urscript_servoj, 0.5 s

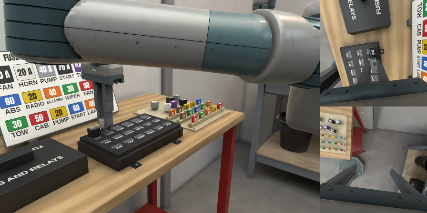R joints -4 119 24 116 -56 93 -146, 412 -440 1155, 0 0 -100, 0 -100 0, 128. L joints 102 58 -100 112 -84 88 -36, 547 337 941, -1 0 -100, 100 2 -1, 21. Torso joints 649. Base. Camera -34 766 1212, 62 -72 -31, -76 -65 1
servoj([-0.0779, 2.0780, 0.4259, 2.0272, -0.9725, 1.6154, -2.5399]) # right
rq_move(0) # right
servoj([1.7803, 1.0182, -1.7477, 1.9588, -1.4645, 1.5322, -0.6207]) # left
rq_move(212) # left
set_torso([0.649])
set_base([0.000, 0.000, 0.0000])

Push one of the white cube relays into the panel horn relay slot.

servoj([1.7605, 1.0227, -1.7530, 1.9700, -1.4880, 1.5084, -0.6049]) # left
rq_move(254) # left
set_base([0.000, 0.000, -0.0003])
